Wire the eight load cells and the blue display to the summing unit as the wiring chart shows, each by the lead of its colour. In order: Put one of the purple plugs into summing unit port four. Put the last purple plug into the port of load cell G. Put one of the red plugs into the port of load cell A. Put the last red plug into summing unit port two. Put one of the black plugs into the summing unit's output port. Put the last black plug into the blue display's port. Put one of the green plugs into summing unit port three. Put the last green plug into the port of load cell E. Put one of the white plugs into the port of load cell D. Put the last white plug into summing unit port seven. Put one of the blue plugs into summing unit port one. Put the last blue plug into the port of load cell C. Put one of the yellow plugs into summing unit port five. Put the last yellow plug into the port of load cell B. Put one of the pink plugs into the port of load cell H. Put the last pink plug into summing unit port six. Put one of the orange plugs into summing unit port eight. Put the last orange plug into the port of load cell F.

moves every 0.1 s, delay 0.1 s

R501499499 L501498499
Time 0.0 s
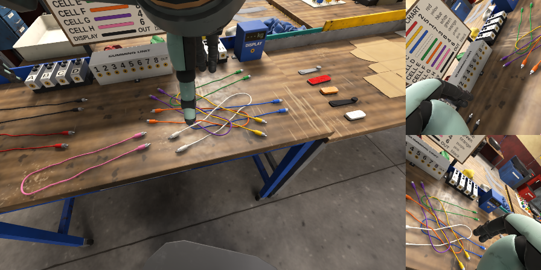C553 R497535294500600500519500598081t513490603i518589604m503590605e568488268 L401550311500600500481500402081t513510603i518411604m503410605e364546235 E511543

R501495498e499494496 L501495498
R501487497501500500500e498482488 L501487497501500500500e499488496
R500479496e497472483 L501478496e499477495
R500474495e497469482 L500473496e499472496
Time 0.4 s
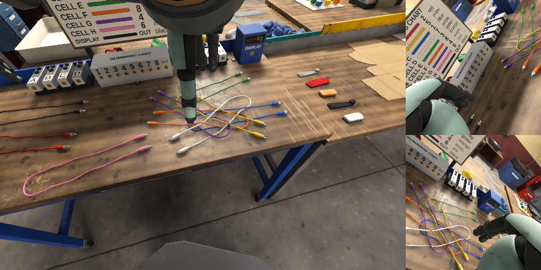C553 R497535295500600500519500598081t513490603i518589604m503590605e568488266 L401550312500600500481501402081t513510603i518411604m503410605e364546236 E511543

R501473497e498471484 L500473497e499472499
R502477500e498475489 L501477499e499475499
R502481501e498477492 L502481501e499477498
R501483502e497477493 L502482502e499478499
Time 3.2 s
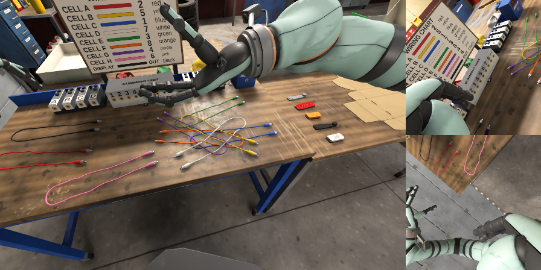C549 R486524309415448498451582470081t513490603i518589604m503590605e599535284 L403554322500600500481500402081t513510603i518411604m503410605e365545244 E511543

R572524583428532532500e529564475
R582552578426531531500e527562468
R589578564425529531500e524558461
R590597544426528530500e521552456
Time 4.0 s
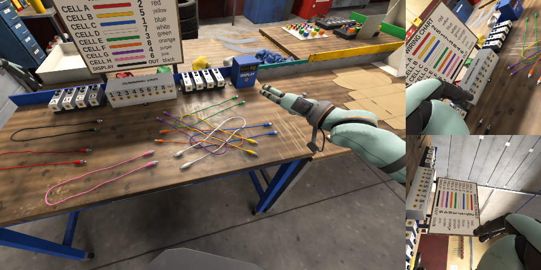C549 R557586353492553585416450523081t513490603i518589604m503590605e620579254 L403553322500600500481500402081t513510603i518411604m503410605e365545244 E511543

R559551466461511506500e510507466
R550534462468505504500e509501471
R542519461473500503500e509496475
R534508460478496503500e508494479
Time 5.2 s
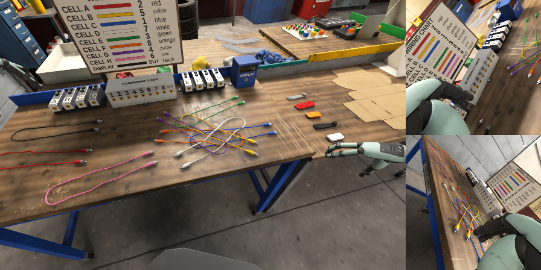C549 R595603311476596516417472548081t513490603i518589604m503590605e630577224 L403553322500600500481500402081t513510603i518411604m503410605e365545244 E511543

R502494493499497502500
hold
hold
hold
hold
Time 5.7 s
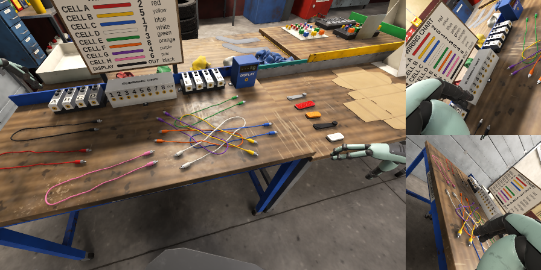C549 R596602309474596514416470545081t513490603i518589604m503590605e630576223 L403553322500600500481500402081t513510603i518411604m503410605e365545244 E511543

hold
R500498498
R500497498
hold
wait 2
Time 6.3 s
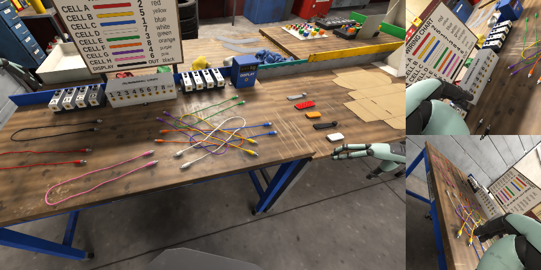C549 R596602309474596514416470545081t513490603i518589604m503590605e630575223 L403553322500600500481500402081t513510603i518411604m503410605e365545244 E511543

E495506
E480525
E463547
E455557
E465545
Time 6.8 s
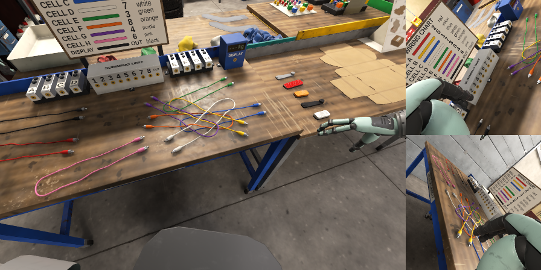C556 R588599319473596511412470537081t513490603i518589604m503590605e630573237 L394551314500600500490500400081t513510603i518411604m503410605e364543233 E506550

hold
hold
hold
hold
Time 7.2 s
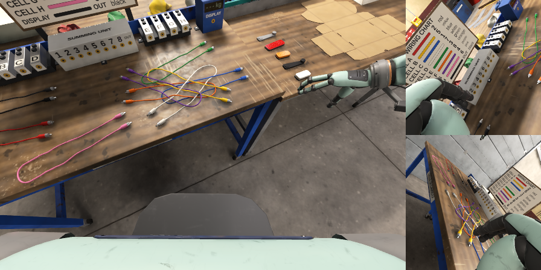C563 R579597329472596508409470528081t513490603i518589604m503590605e629571251 L387549306500600500500500400081t513510603i518411604m503410605e364541222 E500557

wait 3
Lm500503500
Li498500500m500520498
Li496500500m500543483
Li495500500m501548463
Lm502532462
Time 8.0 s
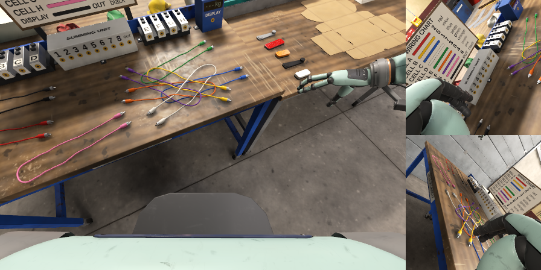C563 R579597329472596508409470528081t513490603i518589604m503590605e629571251 L387549305500600500500500400072t513510603i515411604m503441598e364541222 E500557

Lm502513475
hold
Lm500501495
hold
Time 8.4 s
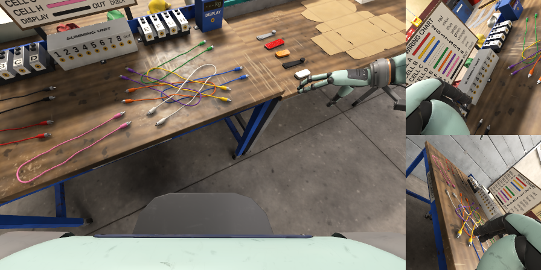C563 R579597329472596508409470528081t513490603i518589604m503590605e629571251 L387549305500600500500500400060t513510603i513413604m505463566e364541222 E500557

Rm500497500
Ri498500500m500480498
Ri496500500m500457484
Ri495500500m501452463
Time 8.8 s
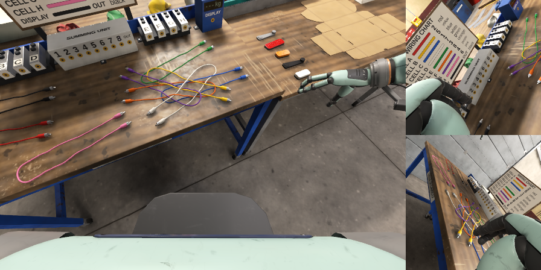C563 R579597329472596508409470528081t513490603i517589604m503579605e629571251 L387549305500600500500500400060t513510603i513413604m505463563e364541222 E500557

Rm502468462
Rm502487474
hold
Rm500499495
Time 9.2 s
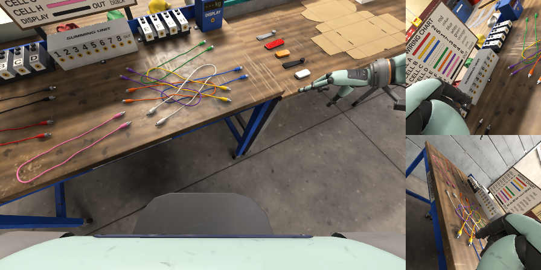C563 R579597329472596508409470528061t513489603i513588604m505538566e629571251 L387549305500600500500500400060t513510603i513413604m505463563e364541222 E500557

hold
L500500499500501500500
L500505500499504499500
L499513502498509498500e499509503
L499521505497514497500e498516506
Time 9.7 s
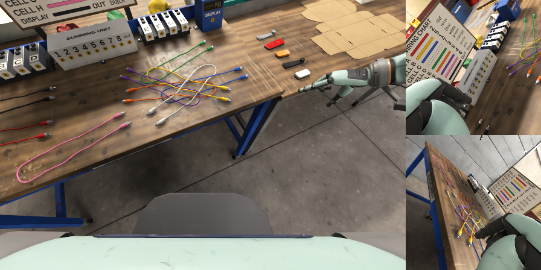C563 R579597329472596508409470528060t513490603i513587604m505537563e629571251 L387550306501600499497499400060t513510603i513413604m505463563e364541222 E500557

L502528508498519496500e498522509
R500499499e500500501 L506534511500524495500e499525512
Re500502500 L511539514501528493500e500528516
L518542518503530492500e501529519
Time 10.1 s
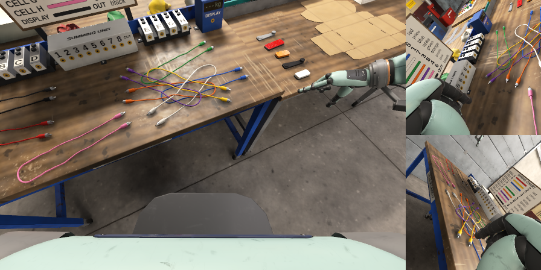C563 R579597329472596508409471528060t513490603i513587604m505537563e629571251 L388563310506600496469497405060t513510603i513413604m505463563e364550226 E500557

L525543521507531492500
L531541522509532492500e505530527
L536538522511530492500e507526530
L538533521512527493500e508522529
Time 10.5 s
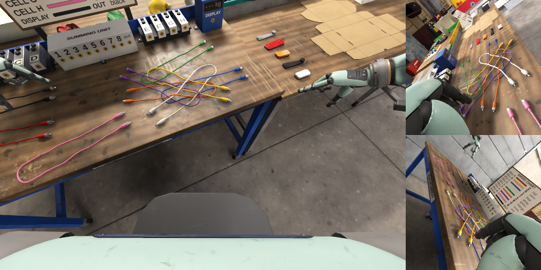C563 R579597329472596508409471528060t513490603i513587604m505537563e629571251 L398582319516599498429510430060t513511603i513413604m505463563e365562236 E500557

L537528518512524494500e508517527
L533522514510520495500e508514524
L526515510508514496500e507510519
L517509506506509497500e505506512
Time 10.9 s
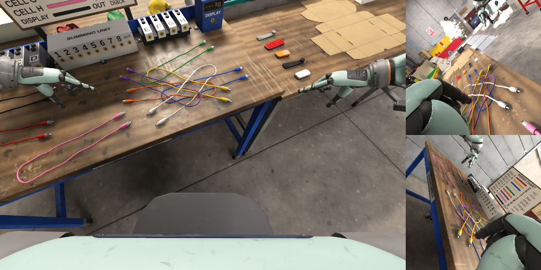C563 R579597329472596508409471528060t513490603i513587604m505537563e629571251 L414595327525597506411526463060t513511603i513413604m505463563e368570248 E500557

L508504502
L502500499501501500500
hold
hold
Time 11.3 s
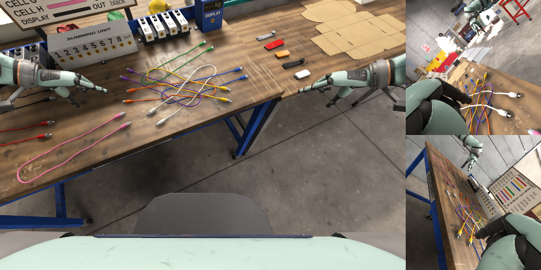C563 R579598329472596508409470528060t513490603i513587604m505537563e629571251 L419598329528596508409529472060t513511603i513413604m505463563e369572252 E500557

hold
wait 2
L499497498
hold
L500498498
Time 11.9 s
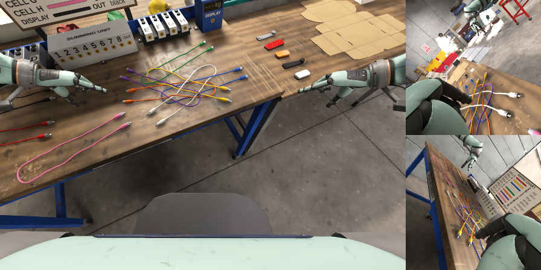C563 R579598329472596508409470528060t513490603i513587604m505537563e629571251 L419598329528596509409529472060t513511603i513413604m505463563e369571251 E500557

hold
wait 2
B504501507
B511503518
B519506530
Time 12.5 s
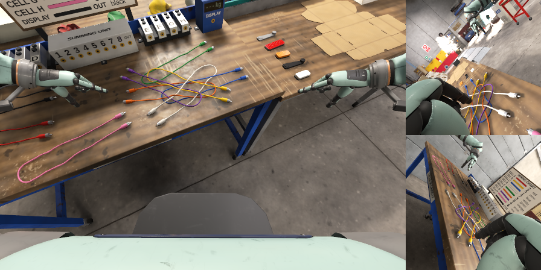C563 R579597329472595509409470528060t513490603i513587604m505537563e629571252 L419597329528596509409529472060t513511603i513413604m505463563e369571252 E500557

B526508542
B532510552
B538513561
B542514568
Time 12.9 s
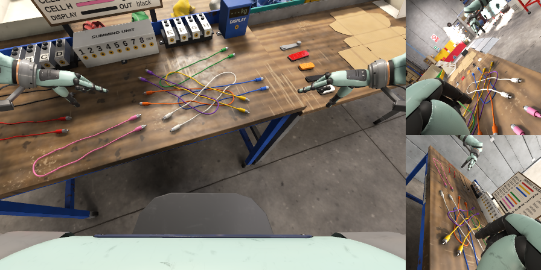C563 R579598329471595509409470528060t513490603i513587604m505537563e628572252 L419597329528596509409529472060t513511603i513413604m505463563e369571252 E500557

B544515572
B545516574
B546516575
B545516573
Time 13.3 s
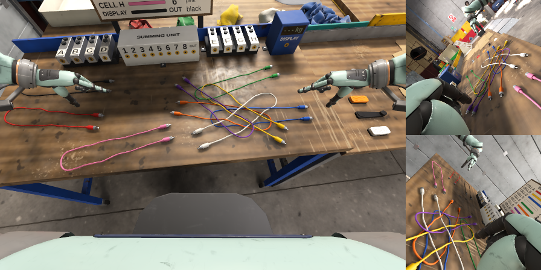C563 R579598329471595508409470528060t513490603i513587604m505537563e628571251 L419597329528596508409529472060t513511603i513413604m505463563e369571251 E500557

B542515569
B538513562
B533510553
B527508544
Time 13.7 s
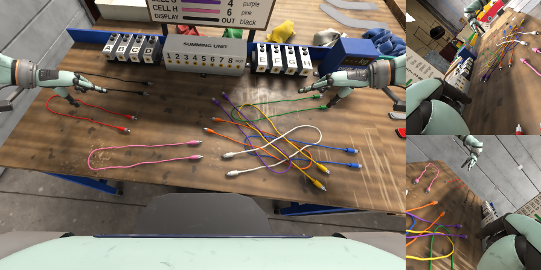C563 R579598328472596508409471528060t513490603i513587604m505537563e629571250 L419598329528596508409529472060t513511603i513413604m505463563e369571250 E500557

B520506532
B512504520
hold
hold
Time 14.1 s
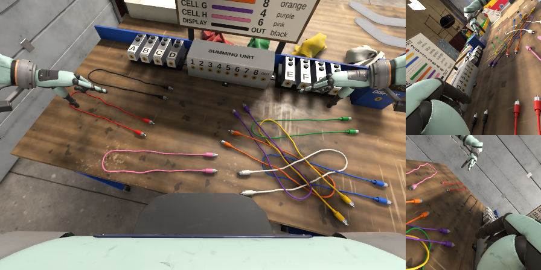C563 R579598328472596508409471528060t513490603i513587604m505537563e629571249 L419598328528596508409530472060t513511603i513413604m505463563e369571249 E500557

hold
hold
hold
hold
